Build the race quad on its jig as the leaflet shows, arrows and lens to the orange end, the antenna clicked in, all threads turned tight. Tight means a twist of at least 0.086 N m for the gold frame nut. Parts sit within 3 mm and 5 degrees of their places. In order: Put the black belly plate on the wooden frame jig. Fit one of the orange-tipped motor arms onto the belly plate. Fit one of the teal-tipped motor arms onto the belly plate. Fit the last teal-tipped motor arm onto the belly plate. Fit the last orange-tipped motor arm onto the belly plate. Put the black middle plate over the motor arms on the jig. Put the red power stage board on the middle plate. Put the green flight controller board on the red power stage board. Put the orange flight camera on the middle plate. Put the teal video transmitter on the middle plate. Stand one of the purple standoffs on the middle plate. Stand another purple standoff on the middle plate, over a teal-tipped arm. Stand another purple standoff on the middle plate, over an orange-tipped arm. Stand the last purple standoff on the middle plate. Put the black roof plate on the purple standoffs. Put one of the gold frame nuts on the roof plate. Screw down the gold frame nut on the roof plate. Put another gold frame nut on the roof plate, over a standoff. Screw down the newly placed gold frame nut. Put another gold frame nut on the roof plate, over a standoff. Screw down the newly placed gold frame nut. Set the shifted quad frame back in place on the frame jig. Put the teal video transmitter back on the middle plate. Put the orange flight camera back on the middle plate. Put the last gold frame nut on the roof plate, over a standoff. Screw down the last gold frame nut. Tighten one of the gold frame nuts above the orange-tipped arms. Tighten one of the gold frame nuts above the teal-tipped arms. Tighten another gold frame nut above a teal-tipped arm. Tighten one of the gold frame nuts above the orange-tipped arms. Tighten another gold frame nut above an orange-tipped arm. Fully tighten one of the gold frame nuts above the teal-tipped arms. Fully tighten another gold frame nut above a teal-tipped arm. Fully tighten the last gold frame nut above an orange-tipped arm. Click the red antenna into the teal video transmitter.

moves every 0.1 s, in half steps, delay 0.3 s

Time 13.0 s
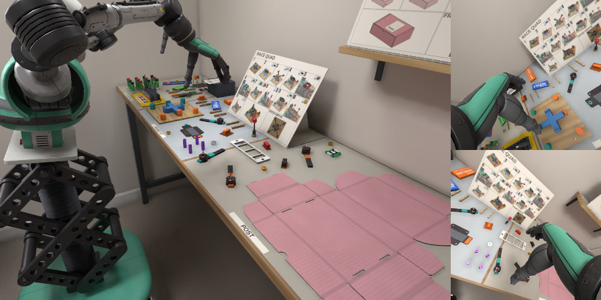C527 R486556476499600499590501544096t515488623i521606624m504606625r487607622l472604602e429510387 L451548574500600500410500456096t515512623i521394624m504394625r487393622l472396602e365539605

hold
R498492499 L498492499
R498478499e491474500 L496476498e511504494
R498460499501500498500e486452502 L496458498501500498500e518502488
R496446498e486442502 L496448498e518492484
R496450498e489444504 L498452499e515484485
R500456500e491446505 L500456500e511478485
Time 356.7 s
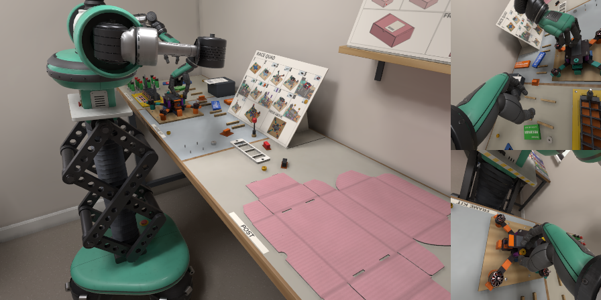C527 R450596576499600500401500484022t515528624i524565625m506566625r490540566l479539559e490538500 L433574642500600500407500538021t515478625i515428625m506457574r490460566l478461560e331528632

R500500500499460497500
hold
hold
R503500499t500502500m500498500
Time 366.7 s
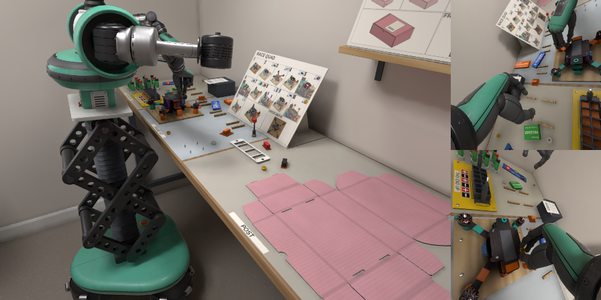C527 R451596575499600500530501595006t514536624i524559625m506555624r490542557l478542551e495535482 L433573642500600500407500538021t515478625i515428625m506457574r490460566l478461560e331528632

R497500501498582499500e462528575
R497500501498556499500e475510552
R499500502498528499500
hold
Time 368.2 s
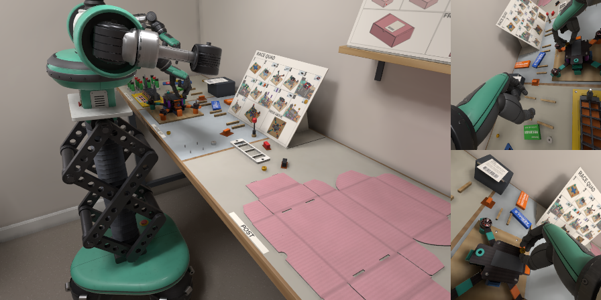C527 R450596576500600501595500533011t514533624i524561625m506558624r490542556l478542551e486545506 L433574642500600500407500538021t515478625i515428625m506457574r490460566l478461560e331528632

Rr500499506l501499503
R500498500500492500500t501499500
R500498500500472500500r500500504l500500502
R503498499500446500500r500500502e527472458
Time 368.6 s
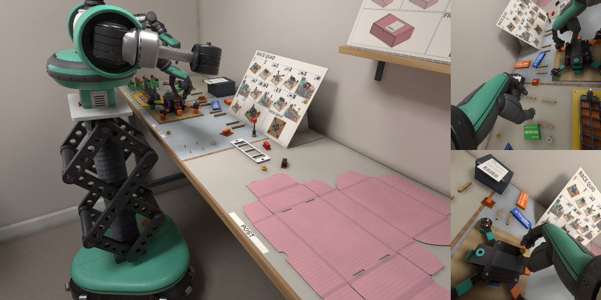C527 R450596576500600500595500533021t514529624i524565625m506566625r490541560l478540555e486545506 L433574642500600500407500538021t515478625i515428625m506457574r490460566l478461560e331528632

R503498499500418500500r500500502l500500502
R503498499500400500500e537460413
R501498498500394500500
R501498498500392500500l501499501e522462416
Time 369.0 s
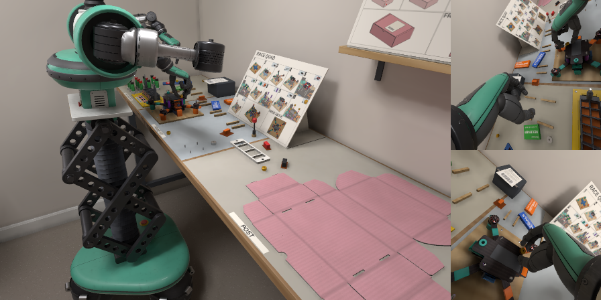C527 R450596576500600500582500558022t515528624i524565625m506566625r490540565l478540557e489542502 L433574642500600500407500538021t515478625i515428625m506457574r490460566l478461560e331528632

R501500498499394502500
R502498501501400503500e508446464
R501498503503412504500
R503496504502422501500
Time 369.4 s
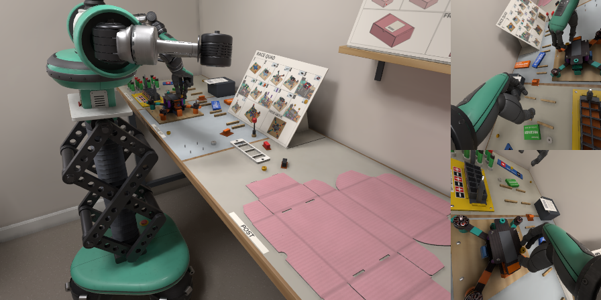C527 R451596576501600499517501599022t515528624i524565625m506566625r490540566l479540559e495534484 L433574642500600500407500538021t515478625i515428625m506457574r490460566l478461560e331528632

R504496502502426501500
R502498501502424501500
R497500501502420501500
R496500500499412502500
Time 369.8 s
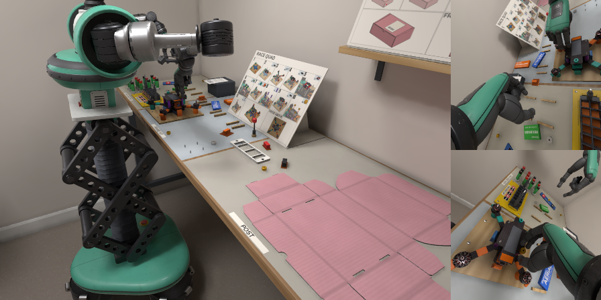C527 R451596576501600499455501589022t515528624i524565625m506566625r490540566l479539559e496526480 L433574642500600500407500538021t515478625i515428625m506457574r490460566l478461560e331528632

R498500499500400500500
R497500501500394500500
R497500501500392500500e469512592
R497500501498392499500
